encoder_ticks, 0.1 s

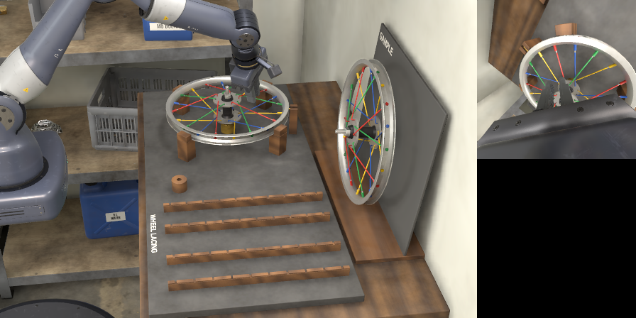R joints -6 48 64 20 57 32, 646 126 158, 17 31 -93, -56 -75 -35, 14. Torso joints 542. Base. Camera 334 -1432 1036, 14 82 -56, 98 -17 0
1982,2593,2782,2281,2697,2415,14,542,0,0,2048

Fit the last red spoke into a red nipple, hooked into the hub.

1983,2583,2780,2276,2709,2422,14,542,0,0,2048
